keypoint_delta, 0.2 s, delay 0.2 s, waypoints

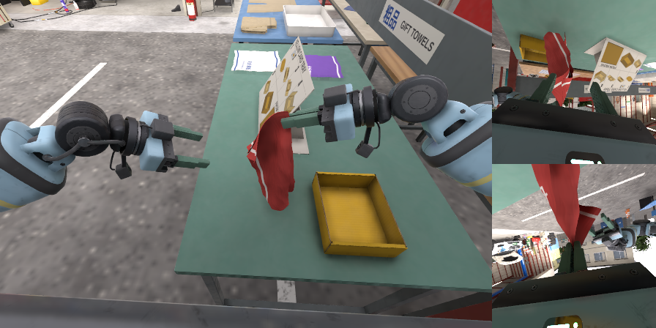R 87 280 369, -87 41 27, -29 0 -96, 3. L -103 345 351, 75 56 34, -30 -17 94, 66. Base. Camera 1395, 0 75 67, 100 0 0

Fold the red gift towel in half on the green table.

R499499498509500522502500515 L510498502495496506497501517 B500500500
